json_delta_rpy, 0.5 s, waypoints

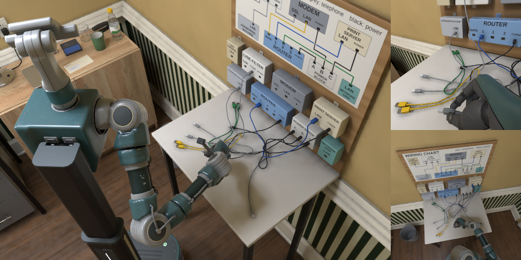R 227 -379 91, 35 53 -77, 82 -58 -3, 0, tips 16 36 125, 16 56 126, 7 44 63, -10 41 56, -22 42 51. Base. Camera -626 -485 1248, 64 11 -76, 8 -99 -8

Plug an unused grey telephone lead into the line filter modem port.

{"arm": {"position": {"x": 21.2, "y": -15.2, "z": 56.4}, "rotation": {"roll": 3.4, "pitch": 12.9, "yaw": -16.9}, "thumb": {"thumb_x": 2.0, "thumb_y": 24.5, "thumb_z": -9.0}, "index": {"index_x": 4.6, "index_y": -24.2, "index_z": -10.8}, "middle": {"middle_x": 0.0, "middle_y": 0.0, "middle_z": 0.1}, "ring": {"ring_x": -0.5, "ring_y": 1.6, "ring_z": -0.7}, "little": {"little_x": 0.5, "little_y": -0.5, "little_z": 0.1}}}
